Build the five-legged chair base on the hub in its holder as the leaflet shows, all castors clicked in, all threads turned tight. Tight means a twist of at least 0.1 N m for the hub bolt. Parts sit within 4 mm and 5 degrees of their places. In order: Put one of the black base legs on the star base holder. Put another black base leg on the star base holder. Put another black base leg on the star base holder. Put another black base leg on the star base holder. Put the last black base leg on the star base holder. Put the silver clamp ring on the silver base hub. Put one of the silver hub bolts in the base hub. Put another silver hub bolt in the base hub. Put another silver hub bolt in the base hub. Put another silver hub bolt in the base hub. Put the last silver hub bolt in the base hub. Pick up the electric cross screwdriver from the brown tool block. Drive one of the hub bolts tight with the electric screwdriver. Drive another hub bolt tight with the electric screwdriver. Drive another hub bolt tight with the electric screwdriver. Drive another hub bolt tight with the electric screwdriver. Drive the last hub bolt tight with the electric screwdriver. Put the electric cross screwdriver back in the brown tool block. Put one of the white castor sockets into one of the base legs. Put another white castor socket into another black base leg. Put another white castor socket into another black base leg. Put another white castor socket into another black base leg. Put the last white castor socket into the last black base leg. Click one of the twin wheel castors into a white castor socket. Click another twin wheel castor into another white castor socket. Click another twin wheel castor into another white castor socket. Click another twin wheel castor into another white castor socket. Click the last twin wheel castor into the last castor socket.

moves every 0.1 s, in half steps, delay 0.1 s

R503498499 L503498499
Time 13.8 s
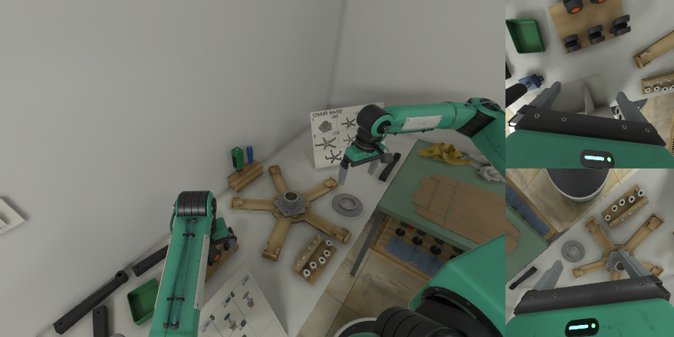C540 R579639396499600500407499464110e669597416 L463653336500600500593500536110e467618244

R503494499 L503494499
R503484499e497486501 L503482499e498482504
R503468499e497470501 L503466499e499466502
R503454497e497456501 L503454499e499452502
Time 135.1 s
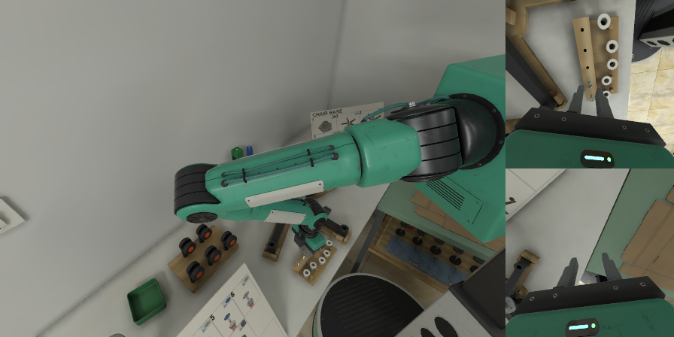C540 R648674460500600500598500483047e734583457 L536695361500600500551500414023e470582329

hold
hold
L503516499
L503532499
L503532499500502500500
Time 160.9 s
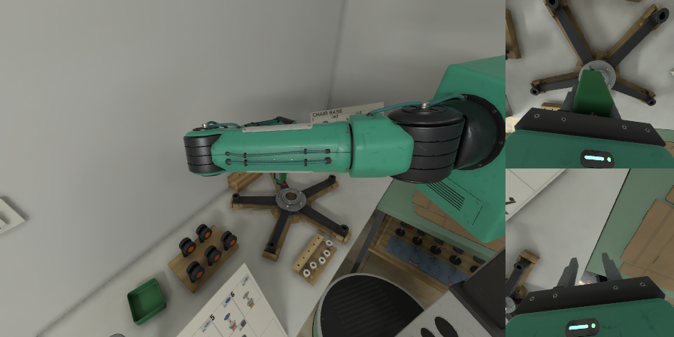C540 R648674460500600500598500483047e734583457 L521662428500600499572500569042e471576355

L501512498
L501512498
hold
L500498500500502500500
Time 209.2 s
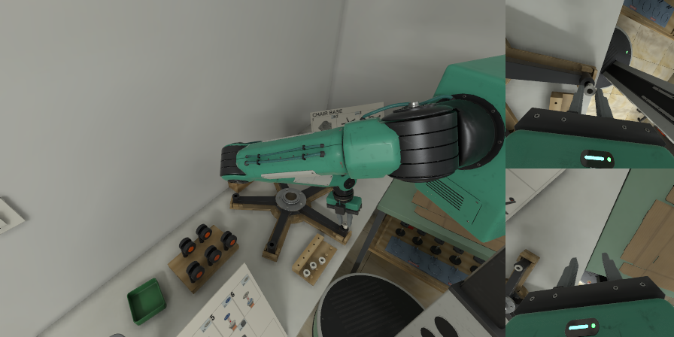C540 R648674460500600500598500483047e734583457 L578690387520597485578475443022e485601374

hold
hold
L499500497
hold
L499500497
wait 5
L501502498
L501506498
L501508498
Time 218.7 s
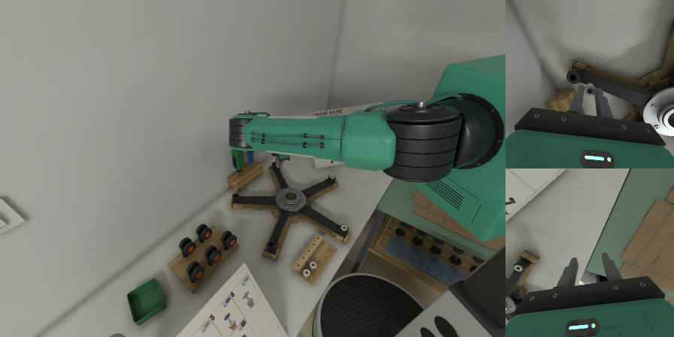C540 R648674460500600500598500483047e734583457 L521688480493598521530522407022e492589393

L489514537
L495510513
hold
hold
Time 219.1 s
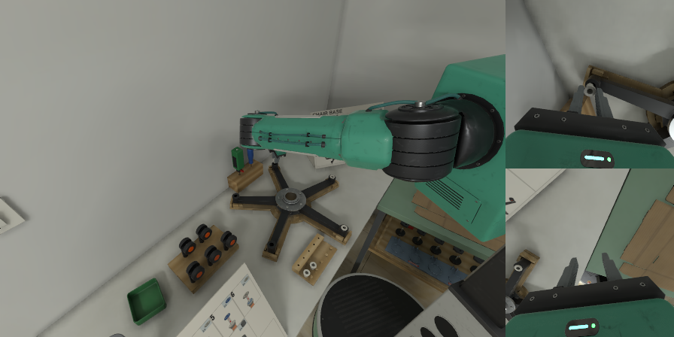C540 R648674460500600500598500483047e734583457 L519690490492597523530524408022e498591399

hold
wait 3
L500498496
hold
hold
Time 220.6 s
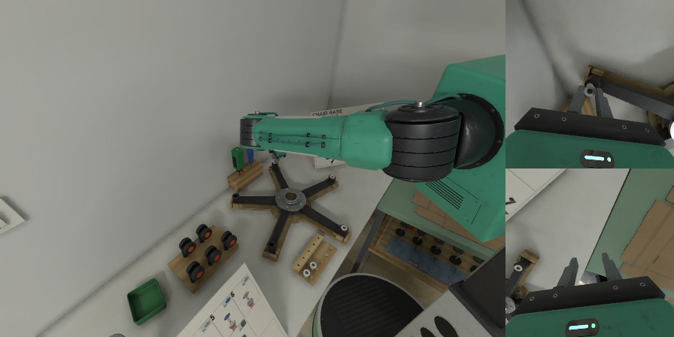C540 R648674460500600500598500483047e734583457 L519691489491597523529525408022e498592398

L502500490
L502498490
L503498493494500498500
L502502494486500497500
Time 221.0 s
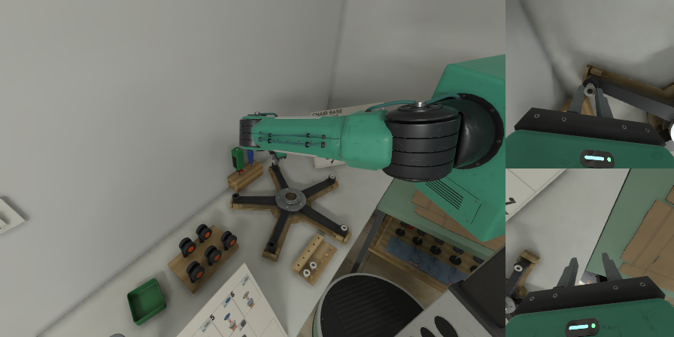C540 R648674460500600500598500483047e734583457 L519692488491597524529526408022e497592398

L502504496479500494500
L501506498479500494500
L501506498481500494500
L501506498483500495500
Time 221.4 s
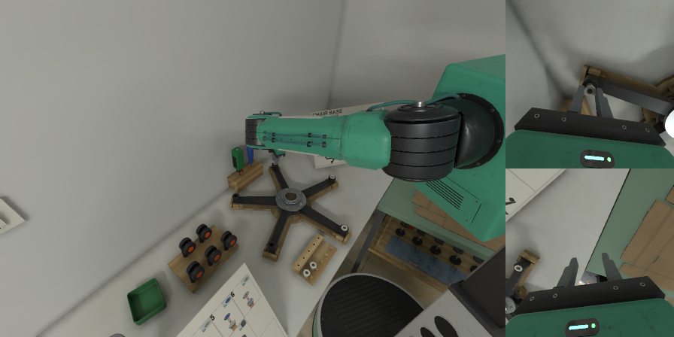C540 R648674460500600500598500483047e734583457 L519693489494599512530513405022e501593401

L501508498485500494500
L498508499489500495500
L501510498493500497500
L501510498
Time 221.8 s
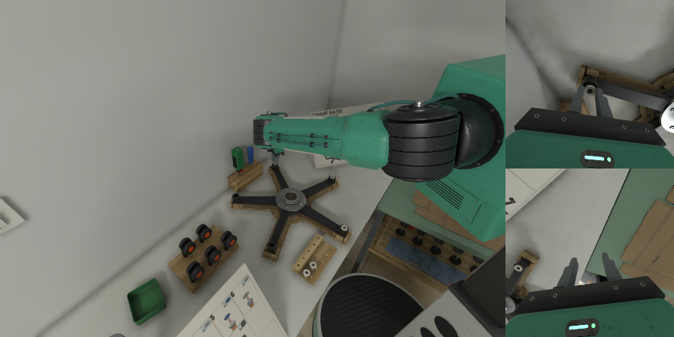C540 R648674460500600500598500483047e734583457 L518695489498600502530502405022e507596405

L501506498
L499502497
hold
hold
L499500497500500500510
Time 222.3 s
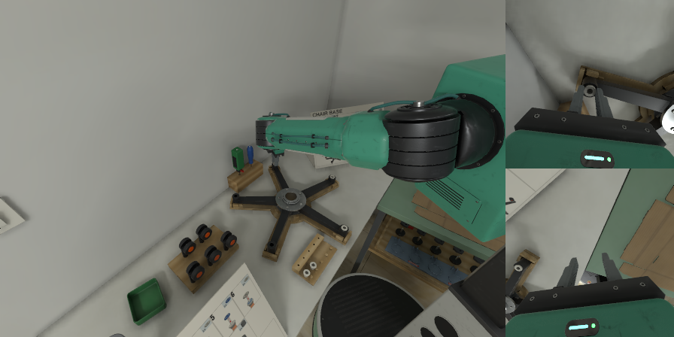C540 R648674460500600500598500483047e734583457 L519696490498600501530502405022e509597406

L499498497500500500508
hold
hold
hold
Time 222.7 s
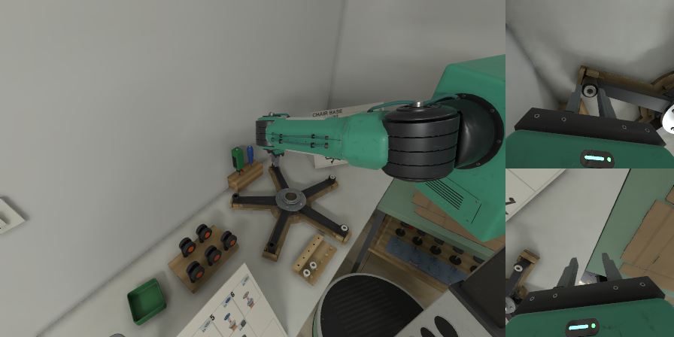C540 R648674460500600500598500483047e734583457 L518696490498600501530501405030e509598406

hold
L501498498
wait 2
L503484486
L506472470500502500500e469476485
L510468437500506500500e442468462
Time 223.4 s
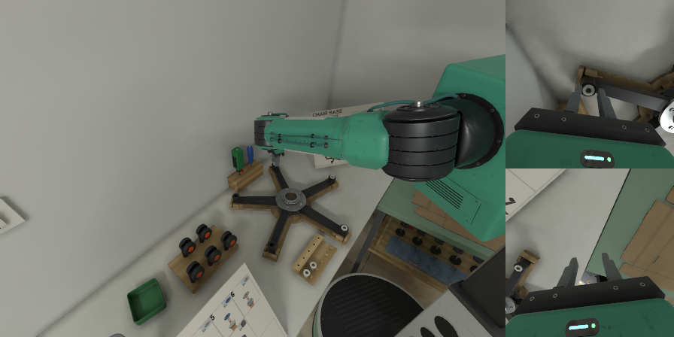C540 R648674460500600500598500483047e734583457 L519695488498600501530502405030e508597406

L518476402500508500500e426468442
L522482377500510500500e423470430
L525484370499510497500
L526486366499512497500
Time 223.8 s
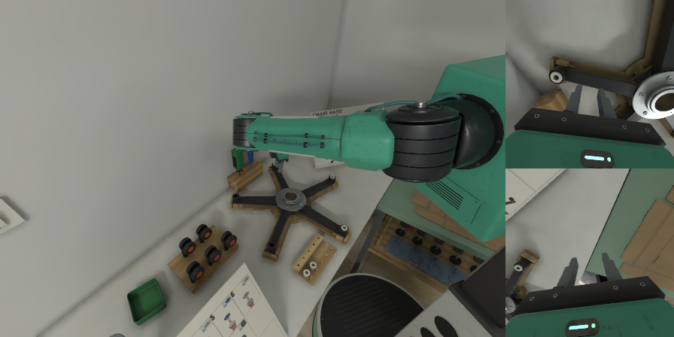C540 R648674460500600500598500483047e734583457 L522690468498600502524502403030e493589394

L526488366498512499500
L526490366498512499500e454480427
L526492366498512499500
L527496364498512499500
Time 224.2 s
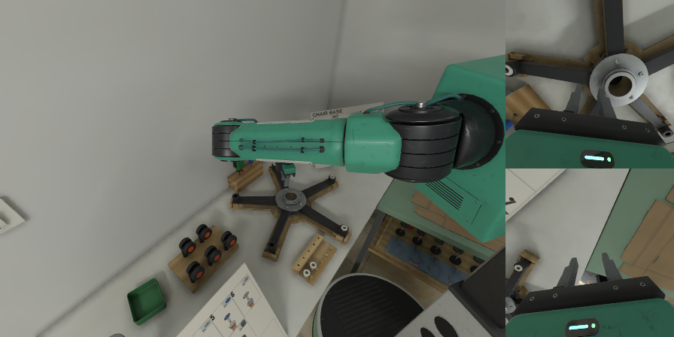C540 R648674460500600500598500483047e734583457 L527688441498600502516502401030e481585378

L527502364498512499500
L527504364498510499500
L526508366498510499500e479498433
L526512366498512499500e484500438
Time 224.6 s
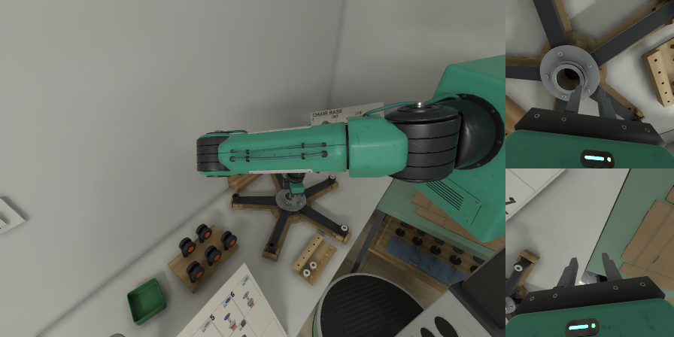C540 R648674460500600500598500483047e734583457 L533688413499600501508501400030e474584362

L525514368498512499500e487504436
L526518366498512499500e489508435
L525518368501512498500e494508435
L527520369501512498500e497510438
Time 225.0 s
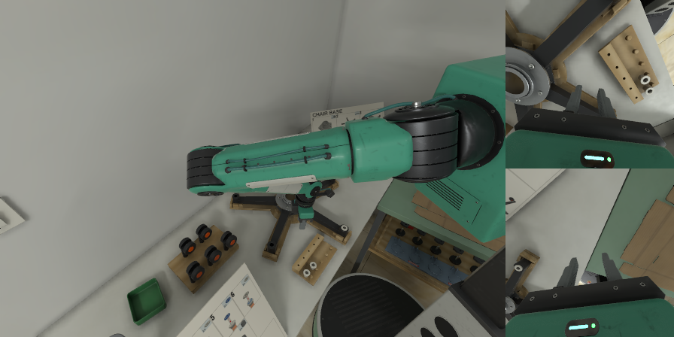C540 R648674460500600500598500483047e734583457 L538692386499600501499501400030e471585348

L527524370498510499500e499514448
L522524386498508499500
L518522408500508500500
L512522438500506500500e506520468
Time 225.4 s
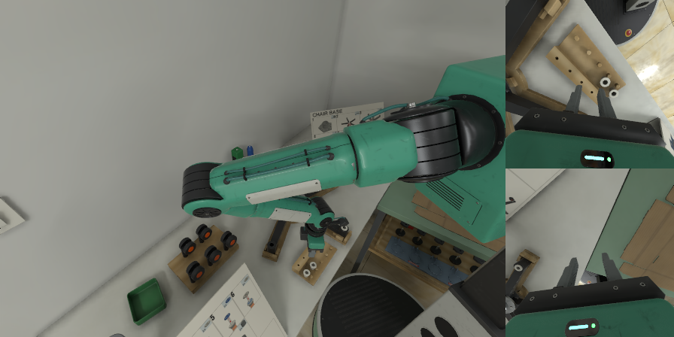C540 R648674460500600500598500483047e734583457 L542697361500600501493501400030e471587336

L508522464e508520481
L502514484
L502506494
hold
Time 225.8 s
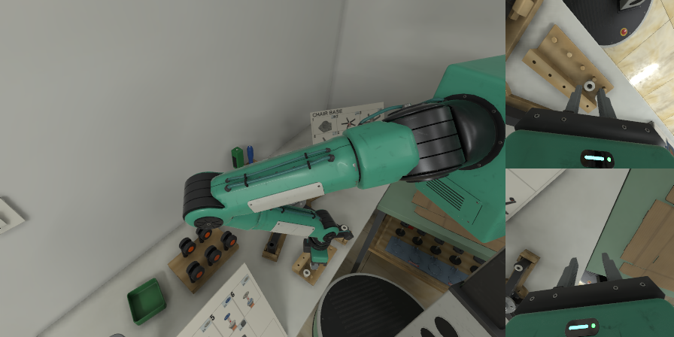C540 R648674460500600500598500483047e734583457 L543701354500600501491501400030e472590331

hold
L501498498
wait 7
L502498501
hold
hold
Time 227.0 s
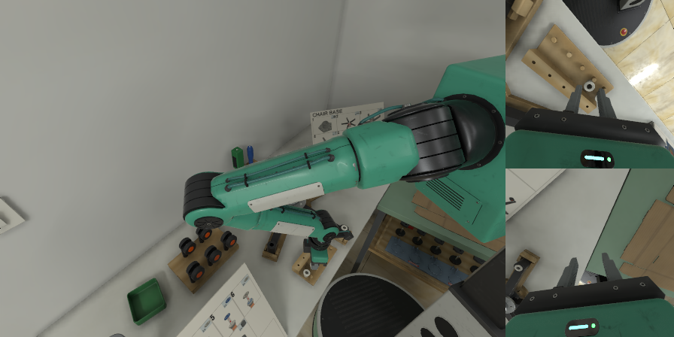C540 R648674460500600500598500483047e734583457 L543701355500600501491501400030e472591332

hold
L503514499500502500500
L502526501
L502524501
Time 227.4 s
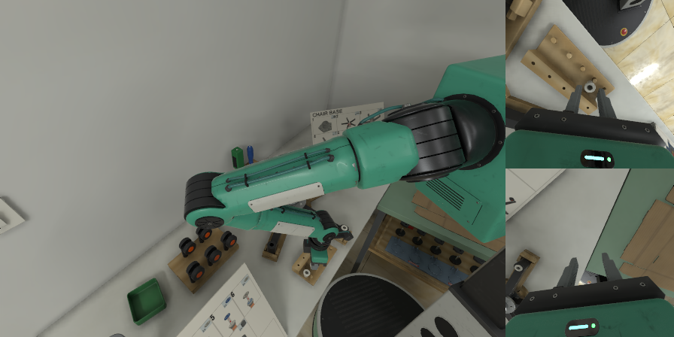C540 R648674460500600500598500483047e734583457 L544703355500600500490500401030e472591332

L500516500
hold
hold
hold
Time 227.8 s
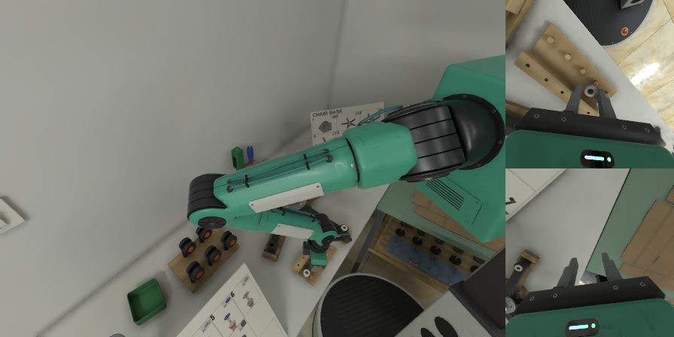C540 R648674460500600500598500483047e734583457 L544706355500600500490500401030e473594334

L501498498500500500469
hold
hold
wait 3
L503478499
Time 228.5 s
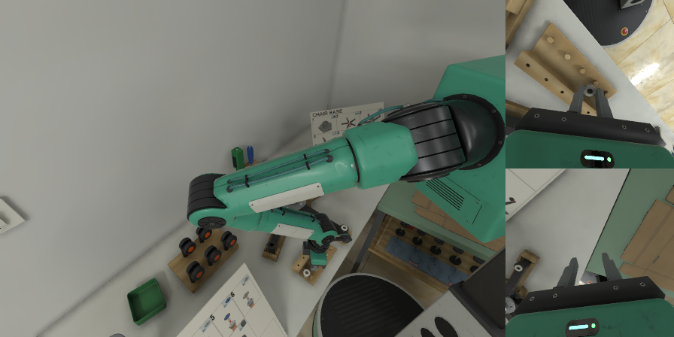C540 R648674460500600500598500483047e734583457 L544705355500600500490500401022e473594334

L498456504
L476442527502500501500
L450442553504500500500
L425456578506500500500
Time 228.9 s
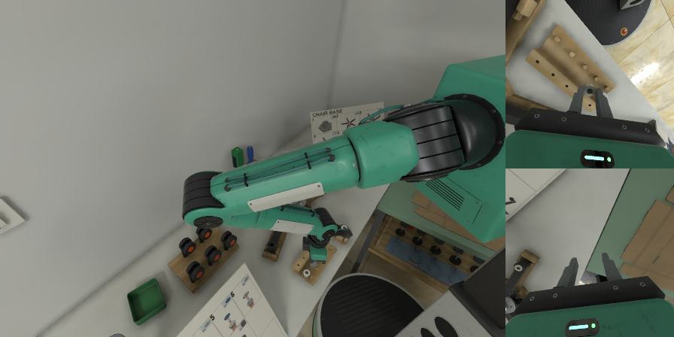C540 R648674460500600500598500483047e734583457 L542698357500600501490501401022e471588331

L413472592509500499500
L408486599511500500500
L406490600511500500500
L406492600509500499500e496480516
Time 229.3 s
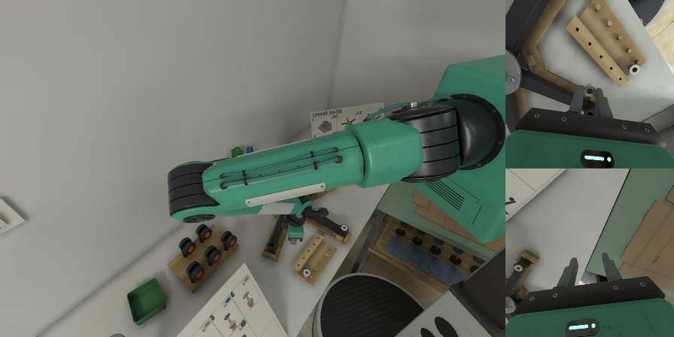C540 R648674460500600500598500483047e734583457 L525692375501600506490506401022e469578326

L406492600509500499500e495484522
L407492601511500500500e497490529
L408492599511500500500
L406492600509500499500
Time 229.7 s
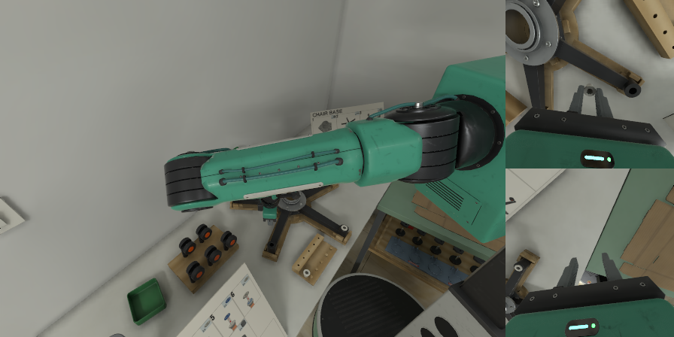C540 R648674460500600500598500483047e734584457 L505691396502599513490513401022e468574329

L406492600509500499500
L408492599510500502500
L410494595510500502500
L420496586508500501500
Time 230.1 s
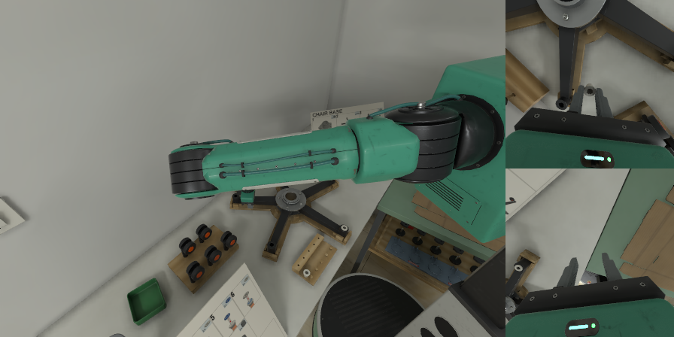C540 R647674460500600500598500483047e734583457 L485689418502598519490519402022e468575337

L433498570506500500500e507512552
L454504548506500500500e507512542
L474508528e506510528
L489506511
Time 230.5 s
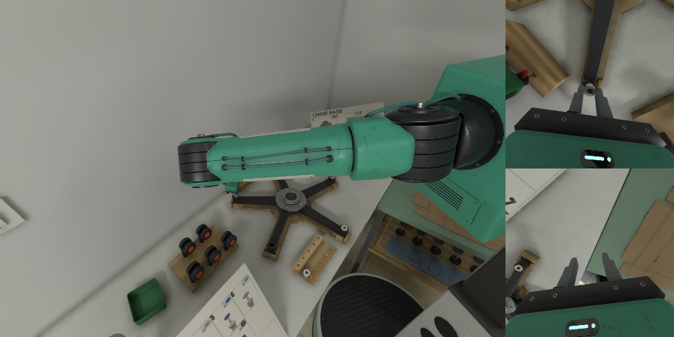C540 R647674460500600500598500483047e734583457 L471690433503597524490524403022e470577347

hold
hold
hold
hold
hold
